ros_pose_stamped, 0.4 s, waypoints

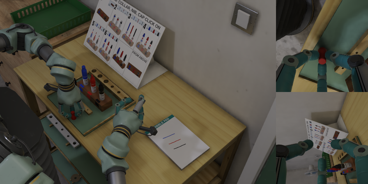R 513 -195 209, 85 51 -16, -38 36 -85, 39, tips 0 -28 146, 24 14 146, -24 14 146. L 386 46 44, 0 0 -100, 51 86 0, 15, tips 0 15 146, 13 -7 147, -15 -8 146. Base. Camera -2 -765 1065, 47 51 -72, 74 -67 1
right_pose: {position: {x: 0.5132, y: -0.1947, z: 0.2086}, orientation: {x: -0.543, y: 0.533, z: -0.161, w: 0.629}}
right_gripper: {position: 0.0394}
right_thumb: {thumb_x: 0.0000, thumb_y: -0.0276, thumb_z: 0.1464}
right_index: {index_x: 0.0242, index_y: 0.0136, index_z: 0.1465}
right_middle: {middle_x: -0.0240, middle_y: 0.0142, middle_z: 0.1463}
left_pose: {position: {x: 0.3859, y: 0.0461, z: 0.0436}, orientation: {x: 0.266, y: 0.964, z: 0.001, w: 0.000}}
left_gripper: {position: 0.0151}
left_thumb: {thumb_x: 0.0000, thumb_y: 0.0154, thumb_z: 0.1462}
left_index: {index_x: 0.0127, index_y: -0.0073, index_z: 0.1466}
left_middle: {middle_x: -0.0145, middle_y: -0.0080, middle_z: 0.1461}
base: {forward: 0.0000, left: 0.0000, turn_left: 0.000}

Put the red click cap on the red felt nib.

right_pose: {position: {x: 0.5131, y: -0.1948, z: 0.2086}, orientation: {x: -0.542, y: 0.533, z: -0.161, w: 0.629}}
right_gripper: {position: 0.0396}
right_thumb: {thumb_x: 0.0000, thumb_y: -0.0277, thumb_z: 0.1463}
right_index: {index_x: 0.0243, index_y: 0.0136, index_z: 0.1464}
right_middle: {middle_x: -0.0240, middle_y: 0.0143, middle_z: 0.1462}
left_pose: {position: {x: 0.3860, y: 0.0462, z: 0.0437}, orientation: {x: 0.266, y: 0.964, z: 0.001, w: 0.000}}
left_gripper: {position: 0.0000}
left_thumb: {thumb_x: 0.0000, thumb_y: 0.0097, thumb_z: 0.1448}
left_index: {index_x: 0.0053, index_y: -0.0027, index_z: 0.1433}
left_middle: {middle_x: -0.0083, middle_y: -0.0042, middle_z: 0.1435}
base: {forward: 0.0000, left: 0.0001, turn_left: 0.000}
